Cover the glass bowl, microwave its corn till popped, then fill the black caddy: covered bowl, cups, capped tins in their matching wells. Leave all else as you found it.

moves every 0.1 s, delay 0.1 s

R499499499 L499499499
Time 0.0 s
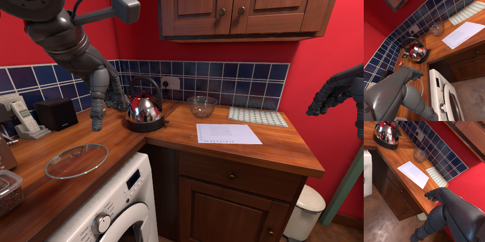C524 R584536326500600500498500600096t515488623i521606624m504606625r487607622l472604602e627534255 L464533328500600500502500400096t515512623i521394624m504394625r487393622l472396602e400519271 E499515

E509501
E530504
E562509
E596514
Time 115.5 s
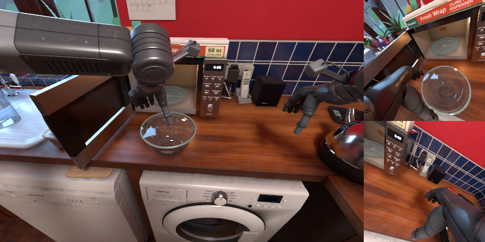C537 R583574349479597510525495597096t515489623i521605624m504605625r487606621l472603603e633542258 L482566347521596515559500419096t515518620i521387621m504387622r487388618l472392599e411513288 E500534

R468527528508506516500t499487493m500513493r500512493 L470511502511500485500t500506496r500493496e453521482
R467529520508506516500t498493495i500507495l499506494 L468522503511500485500e453530483
R466531514508506516500 L469529503511500485500m500499500e454537483
R465532508509506517500t501499499i500501499m500501499 L472532501511501484500e458541482
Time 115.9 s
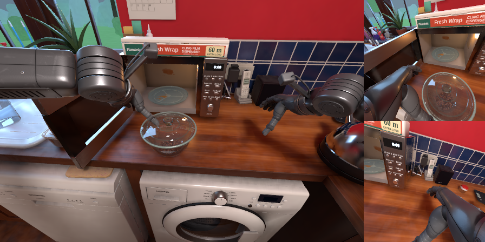C537 R569586360460589523535492593096t514474615i521619616m504620617r487620614l471616593e630545265 L471571349542586530559500419096t515526615i521380616m504380616r487379613l471383592e392524281 E500534

R465533502508505517500l501500501 L477532499511501484500
R464532496508505517500 L484531495511500485500
R463531492508506516500 L490530492511500485500
R462526488508506516500l500501500 L496527490511500485500
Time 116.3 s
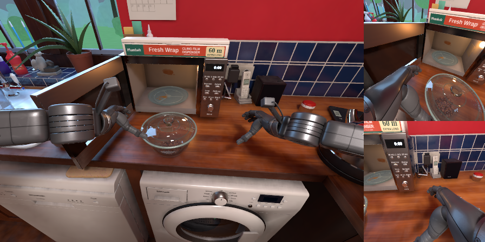C537 R554599361443574536544491589096t515474615i521620615m504621616r487621613l472616593e629555271 L464584349559569542558500418096t515526615i521380616m504380617r487379613l471383592e379542274 E500534

R460521484508506517500 L500527488511500485500
R457514480508506517500 L503526486511501484500e490544489
R457509478508505517500e485540515 L504524486511501485500e491544488
R463503479507504514500e485540511 L502520489509500488500e495537490
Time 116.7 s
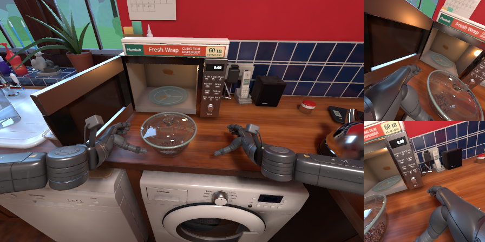C537 R536607355431554548553493584096t515474615i521620615m504621616r487621613l472616593e624571278 L464595344573547550557499418096t515526615i521380616m504380617r487379613l471383592e374559269 E500534

R471499481505504511500e486536506 L503514491507500490500e497531492
R476497483504503509500e486533505 L504511493506501492500e499534488
R474497482504503509500e483537504 L503512493505501493500e499539485
R467496477505503510500e475549502 L502512494504500494500e500540483
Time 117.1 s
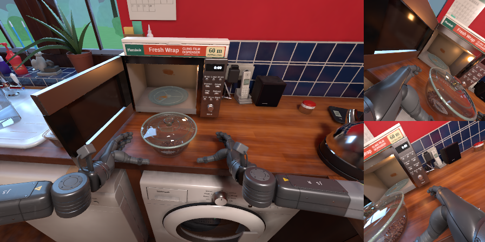C537 R524607348427539555559496581096t515474615i521620615m504621616r487621613l472616593e618586280 L466601341578532553556500417096t515526615i521380616m504380617r487379613l471383592e373574264 E500534

R465494476505504511500e469554498 L500509495504499495500e500532485
R473495481504503509500e472546495 L500505497e501517491
R483496487503502506500e480531494 Le500506496
R493498494502501503500e491515496
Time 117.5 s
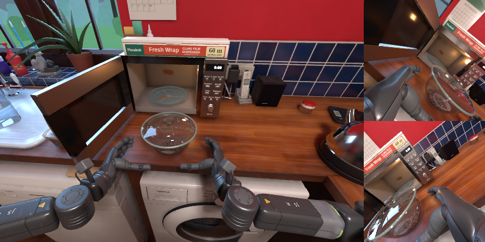C537 R512604340425526561563499578096t515474615i521620615m504621616r487621613l472616593e607604279 L466604340580525555557500418096t515526615i521380616m504380617r487379613l471383592e374582260 E500534

hold
hold
hold
hold
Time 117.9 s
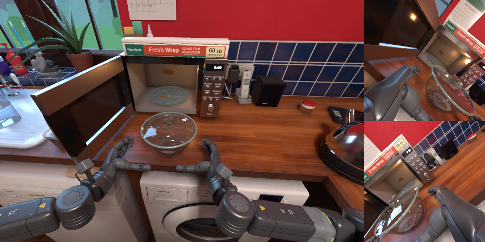C537 R510604339425524562563499577096t515474615i521620615m504621616r487621613l472616593e606605279 L466604340580525555557500418096t515526615i521380616m504380617r487379613l471383592e374583260 E500534

hold
R502500500 L502499500
hold
hold
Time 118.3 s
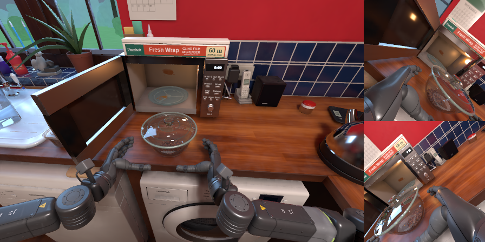C537 R511604339425524561563499578096t515474615i521620615m504621616r487621613l472616593e606605278 L467604340580525555557500418096t515526615i521380616m504380617r487379613l471383592e374583261 E500534

hold
hold
Le501512493
L501500499e503522487
L501500499e504525485
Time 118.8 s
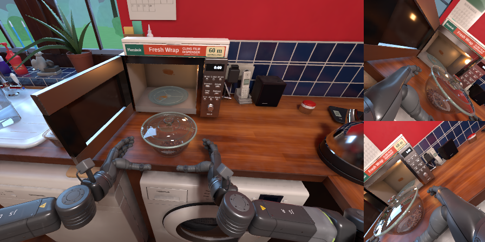C537 R511604339425524561563499578096t515474615i521620615m504621616r487621613l472616593e606605278 L467604340580525555557500418096t515526615i521380616m504380617r487379613l471383592e374587258 E500534

Le505525486
R501500500 Le507526486
Le509528484
Le511529483
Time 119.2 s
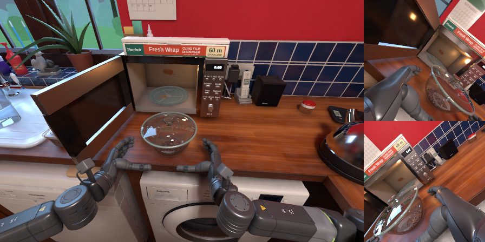C537 R511604339425524561563499578096t515474615i521620615m504621616r487621613l472616593e606605278 L467604340580525555557500418096t515526615i521380616m504380617r487379613l471383592e377598252 E500534

Le514530483
Le516531483
Le520532482
Le523533482
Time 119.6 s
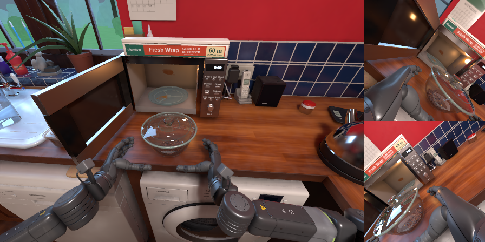C537 R511604339425524561563499578096t515474615i521620615m504621616r487621613l472616593e606605278 L467604340580525555557500418096t515526615i521380616m504380617r487379613l471383592e384610245 E500534

Le526532483
Le529532484
Le532531484
Le535530485
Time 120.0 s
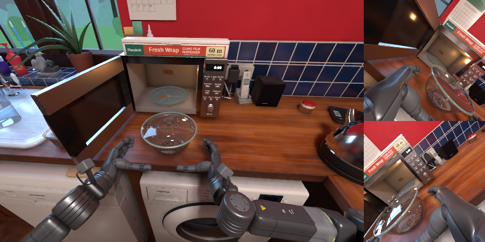C537 R511604339425524561563499578096t515474615i521620615m504621616r487621613l472616593e606605278 L467604340580525555557500418096t515526615i521380616m504380617r487379613l471383592e395623238 E500534

L500499500500500500500e538528486
Le541526487
Le544523489
Le547521490
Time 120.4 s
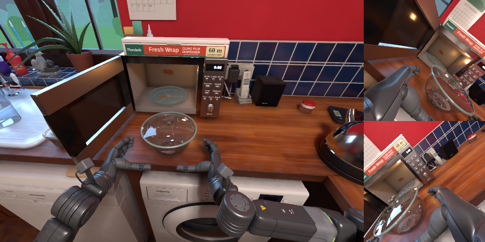C537 R511604339425524562563499578096t515474615i521620615m504621616r487621613l472616593e606605279 L467604340580525555557500418096t515526615i521380616m504380617r487379613l471383592e412634233 E500534

R500500500 Le550519493
Le541513495
L500500500
hold
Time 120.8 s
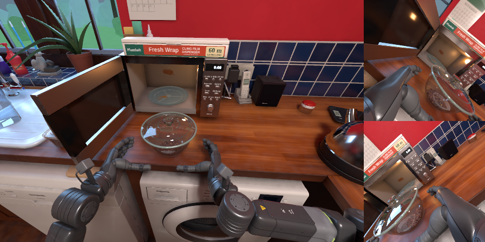C537 R511604339425524562563499578096t515474615i521620615m504621616r487621613l472616593e606605279 L467604340580525555557500418096t515526615i521380616m504380617r487379613l471383592e427639231 E500534

hold
hold
R490499502e490509502 L510499502
R482499504499499500500e480517503 L520499504e513503508
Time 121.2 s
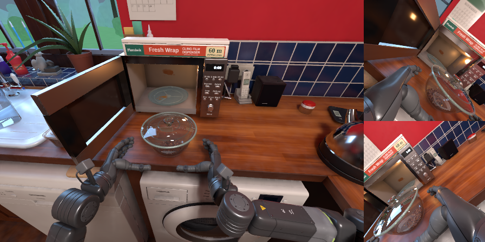C537 R509604339425524561563499578096t515474615i521620615m504621616r487621613l472616593e605606279 L468604340580525555557500418096t515526615i521380616m504380617r487379613l471383592e428639232 E500534

R479499510e476520503 L523499510500500499500e508502514
R483500515e479516502 L519499515e499499519
R489500519 L512499519e493497522
R496500521 L505500520
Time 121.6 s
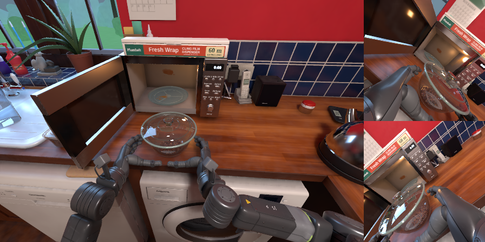C537 R502604345424525561562500578096t515474615i521620615m504621616r487621613l472616593e596612280 L476604346580524555557500418096t515526615i521380616m504380617r487379613l471383592e430639239 E500534

R500499522 L502500522
R501499520 L501499521500501500500
R499498515500498501500 L502498515500502500500
R497497509500496501500 L503498509500503500500
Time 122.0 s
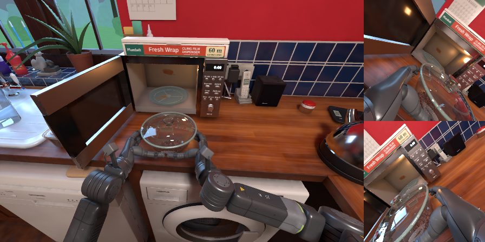C537 R502604353423524559561500579096t515474615i521620615m504621616r487621613l472616593e595611282 L477604354581524553555500417096t515526615i521380616m504380617r487379613l471383592e429638246 E500534

R496497504500495500500 L504497504500504500500
R496497502500496500500 L504498502500505500500
R497498500500497500500 L503498500
Li501502501
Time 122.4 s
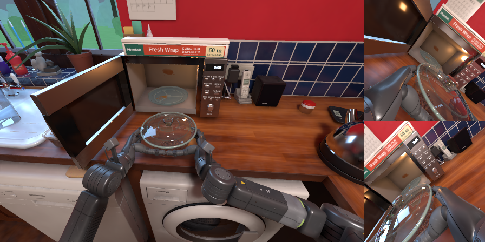C537 R501604354420524556557501582096t515474615i520622614m504621616r487621613l472616593e596609283 L478603355583524549551500414096t515526615i520378615m504380617r487379613l471383592e426637249 E500534

Ri501497502 Li501503501
Ri501496503
Rt500503502i501498501m500497502r500496502l500497502 Lt500498502i501504502m500503502r500504502l500501501
Rt500505503m500495504r500494504l500495504 Lt500495503i501502501m500505503r500506504l500502503
Lm500505504r500506504
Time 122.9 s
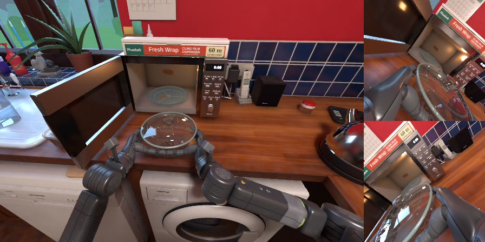C537 R501604354420524555557501582096t515475616i520623614m504619617r487619614l473613596e596609283 L478603355583524550551499414096t515526616i520378614m504381618r487381614l471383592e426637249 E500534

Rm500500499r500496503 Lm500501500l501504503
Rt500506503i501495503m500497501 Lt500494503i500505503m500503501r500502501l501505504
Rt500503501r500499500 Lt500497501
Rt500503501m500495502r500499500 Li500506503m500504501
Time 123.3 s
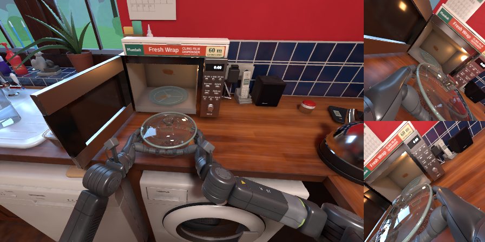C537 R501604354420524555557501582096t515478618i520623614m504619618r487614618l473608599e596609283 L478603355583524549551499414096t514522618i520378614m504382619r487386618l473390598e426637249 E500534

L501499500i501506503l499499499
R498497500 L501498500t501497501
R498491499t501503501 L501491499501501500500i501505502
R498483499e500491508 L501483499
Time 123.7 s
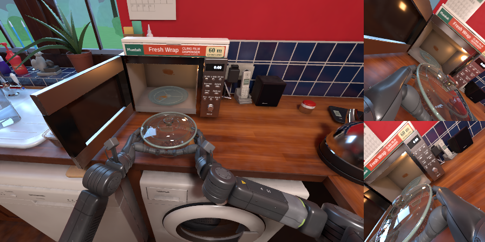C537 R501603354420524555557501582096t514478617i520622614m504618619r487613618l473608599e596609283 L478603355583524549551499414096t514522617i520379614m503383619r487386618l473392600e426636250 E500534

R496473498502499500500t502503501e499488512 L500473498t502498501m501503501
R494467496e495487514 L497467496
R487465492i502495503e487490516 L490465492502500500500
R480466489e480492518 L483466489
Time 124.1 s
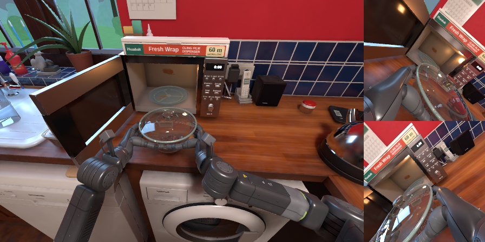C537 R499594353420524555557500582096t514479617i519622614m503618619r487613618l473608599e594604288 L477594354584524549551499414096t514522617i519378614m503382619r487386618l473393600e424634255 E500534

R477473487502500500500e477495517 L480473488502501500500
R478479488 L481479489
R483485490 L486485491
R488488493 L492488493
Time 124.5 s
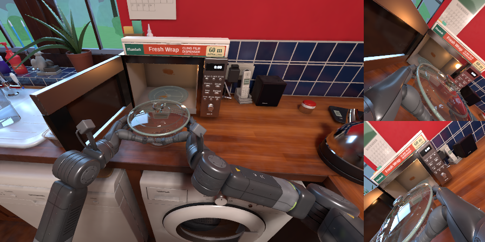C537 R492585349420524556557500582096t514479617i519622614m503618619r487613618l473609599e586603293 L469585350584523549551500414096t514522617i519378614m503382619r487386618l473393600e418631256 E500534

L497492495
hold
R499496498
hold
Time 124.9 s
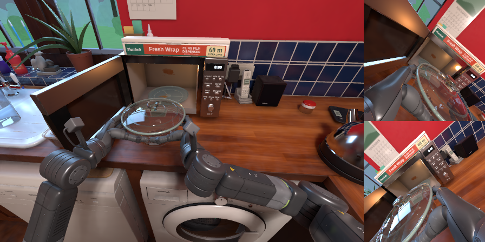C537 R489583348420524556557500582096t514479617i519622614m503618619r487613618l473609599e585603294 L467583349584523549551500414096t514522617i519378614m503382619r487386618l473392600e416631256 E500534

Lt500499500i503506503 B501500500
B509499501
B523497503
R500498502 B536496504
B541495504
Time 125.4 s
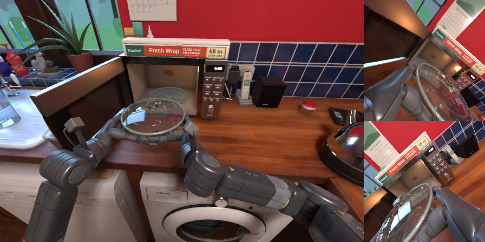C536 R490582349420523556557499582096t514479617i519622614m503618619r487613618l473609599e585603299 L467582350584523549551500414096t514522617i520378614m503382619r487386618l473392600e417631261 E500534

B536496504
B522497503
hold
hold
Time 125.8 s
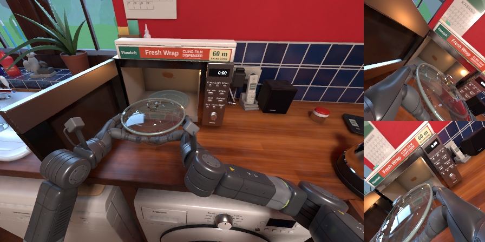C538 R490584347420524556557500582096t514479617i519622614m503618619r487613618l473609599e584603290 L467584348584524549551499414096t514521617i520378614m503382619r487386618l472392600e416631252 E500534

hold
hold
hold
hold
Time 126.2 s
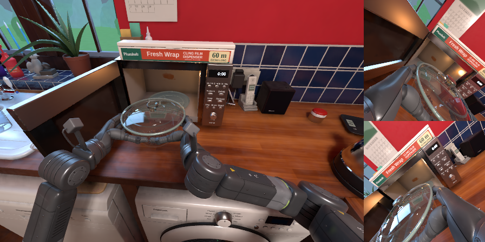C537 R490583348420523556557499582096t514479617i519622614m503618619r487613618l473609599e585603295 L467583349584523549551500414096t514521617i520378614m503382619r487386618l472392600e416631257 E500534

Rt502501500i501495502m502495502l499501499
hold
hold
Lt502500500i502506504m501504502
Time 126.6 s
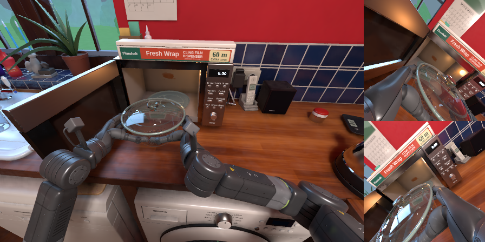C537 R490583348420524556557500582096t514479617i519622614m503618619r487613618l473608600e585603294 L467583349584523549551500414096t514521617i520378614m503382619r487386618l472392600e416631256 E500534

hold
R499497501 L502497502
R500496509 L503496509
R500496519 L504496519
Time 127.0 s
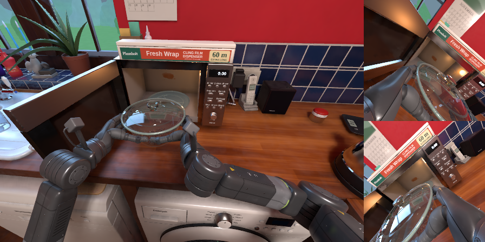C537 R490583349420524556557500582096t514479617i519622614m503618619r487613618l473608600e584603294 L467583350584523549551500414096t514522617i520379615m503383619r487386618l472392600e416631257 E500534

R501496530e500491506 L504496530
R501496539e499488508 L505496539
R501496547e497487509 L505496546502500500500
R501496550e493487510 L505496550
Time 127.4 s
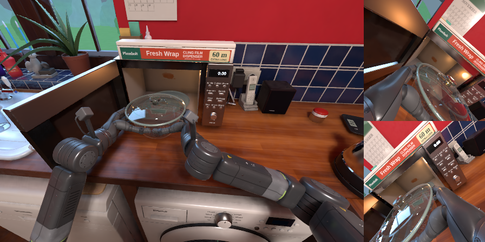C537 R490583363421524556557500582096t514479617i519622614m503618619r487613618l473608600e584599297 L467583364584523549551500414096t514522617i520379615m503383619r487386618l472392599e419627267 E500534

R501496548e491487510 L505496548
R501495544e489487511 L505495544
R500494541e487488511 L504495541
R500495541e485488511 L504495541t501499500
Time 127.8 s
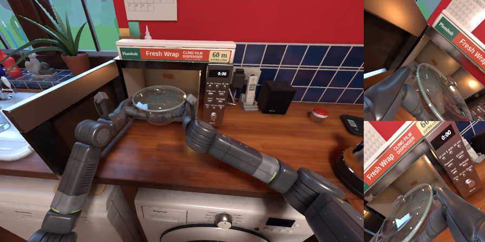C537 R491584382420524556557500582096t514479617i519622614m503618619r487613618l473608600e581594300 L468583383584523549551500414096t514522617i520379615m503383619r487386618l472391599e423620279 E500534

R500494542e482486511 L504494542
R500495542t501500500i503495503e480485511 L505495542
R500495541e478484512 L505495542
R500495541e475482512 L505495541
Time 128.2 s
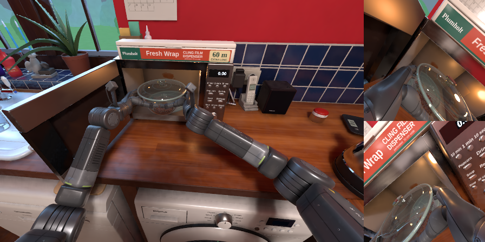C537 R492584401420524556557500582096t514479617i519622614m503618619r487613618l473608600e573589304 L469583402584523549551500414096t514521617i520379615m503383619r487386618l472391599e427611290 E500534

R499495541e470480511 L505494540
R499494540e466478510 L505494540
R499495533e465479509 L505495534
R499497526e467481506 L505496526
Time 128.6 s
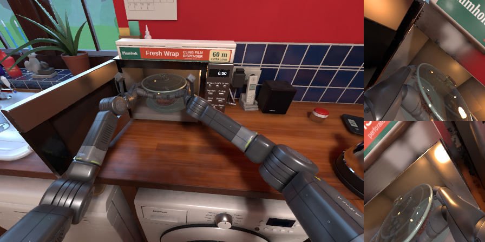C537 R493584419420524556557500582096t514479617i519622614m503618619r487613618l473608600e562581308 L469584420584523549551500414096t514521617i520379615m503383619r487386618l472391599e432597300 E500534

R498500515 L504500515
R498504505 L503504506
R497506500 L503506501
R497506498 L504505499
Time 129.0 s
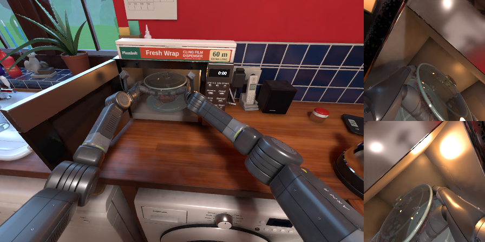C537 R493586424420523556557500582096t513479617i520622614m503618619r487613618l472608600e556579308 L470586425584523550551500414096t514521617i520379615m503383620r487386618l472391599e435593303 E500534

Li502505502m502503500
R498498496 L504497497
hold
hold
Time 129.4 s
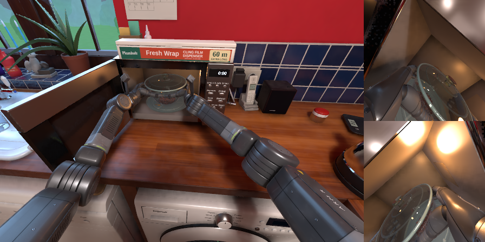C537 R493588424420523556557500582096t514479617i520622614m504618619r487613618l472608600e555580308 L470588425584523550551501414096t515521617i520379615m504383619r487386618l472391599e435593303 E500534

R497496497i500497502m500497501l500502499 Lt498499501i501504502m500502501
Ri500499500m500499500l500501500 Lt500500501i500501500m500501500l500499500
Rt500499500i500500499m500501500r500501500 Lt499500500i500499500m500499500r500499500
Rt499498499i501501499m500501499r500502499l500501500 Lt502501499i500499499m500499499r500498499l500499499
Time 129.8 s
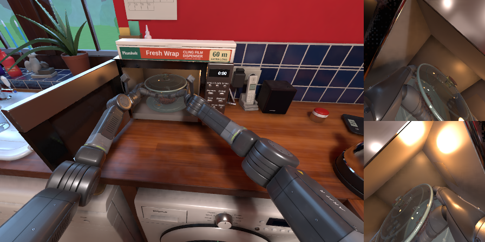C537 R493588424420523556557500582096t514479617i519622614m503619619r487613618l472609599e555580308 L470588425584523550551501414096t514522617i519378614m503382619r487386618l472390599e435593303 E500534

Rt502497498i501502498m501502498r500503498l500503498 Lt502502498i501499499m501498499r500497498l500498498
Rt500498498i501501499 Lm501499499
Lt500501499m501500499r500499499
hold
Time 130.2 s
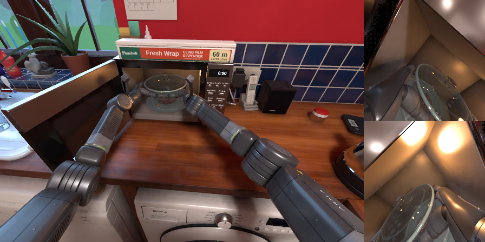C537 R492588424420523556557499582096t515476615i520625611m503622616r487616616l473611598e554580309 L470588426584523550551501414096t515524616i519376612m503379617r487383616l472389597e435593303 E500534

R501499497 L501498497500500501500
R503501495500503499500i501499501m501498501 L498501495499497501500m501501500
R506502492499506499500 L495502492499495501500
R507502488499506500500 L495503487499495500500
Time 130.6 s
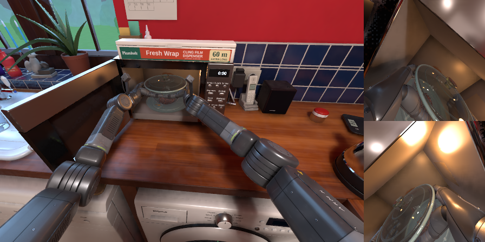C537 R492588424422524558559499581096t514476615i520625611m504621617r487616616l473611597e556582308 L469588425582524552553501415096t515524615i520376612m504380617r487383616l472389597e435595302 E500534

R506501484499504500500t501498499i500499501m500501499r500504497l500502498 L496501483499496500500t500502499i500502501m500499500r500495497l500497498
R502501477i500497502r500505497l500505495 L498500477i501503503l500494495
R500500469i500496503e524516493 L499499470t500502499i501503502l500494495
R499499459t500497499l499504496e528518490 L499499459
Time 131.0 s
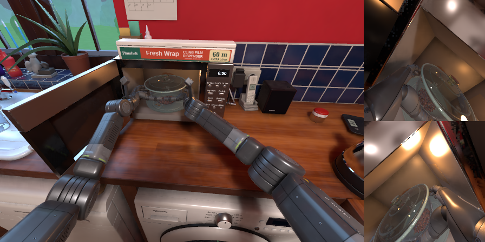C537 R494589415425525561563500577096t515476615i520622614m504621616r487621613l473613596e564588306 L467589416580525555557500418096t515525615i521379615m504379617r487379613l472383593e432605296 E500534

R499498451l499504497e529520488 L499499451t500501500
R498498445e527521486 L499498445e485532466
R498499442l499504497e524520485 L499499442e485530464
R497499441l499503497e521518485 L499498441e486527462
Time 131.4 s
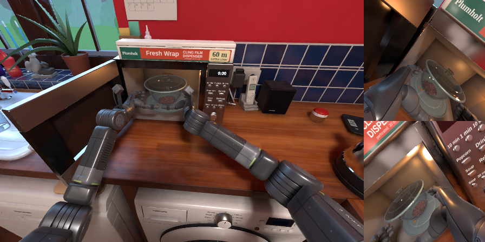C537 R493589396425525562564500577096t515473614i520620615m504621616r487621613l472615594e575597301 L467589398579524556557500418096t515526615i521380615m504379617r487378613l472382591e427619282 E500534

R497500441500499501500i501500500e518517485 L499499441e487524462
R497499444e514515486 L499499443
R498499449e511513488 L499500449
R498500460 L500500461
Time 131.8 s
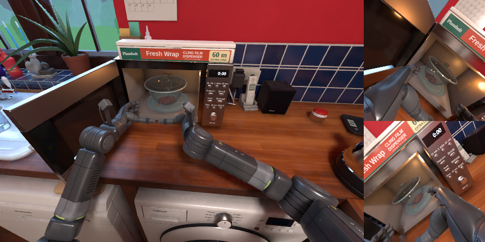C537 R492589373425524561563500577096t515473614i521620615m504621616r487621613l472618591e581603295 L466589374579524556558500418096t515526615i521380615m504379617r487378613l472382591e422629267 E500534

R498500473500499500500 L500500473
R499499487 L501499487
hold
hold
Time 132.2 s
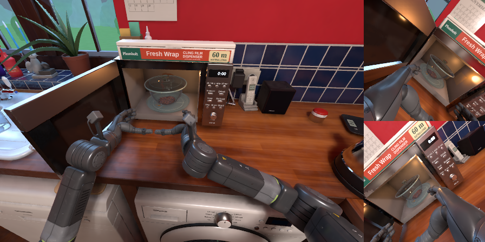C537 R492589364424524561563500578096t515473614i521620615m504621616r487621613l472618591e582606294 L466589365580524555557500418096t515526615i521380615m504379617r487378613l472382591e421630263 E500534

L501499499501501500500
hold
R500499499
hold
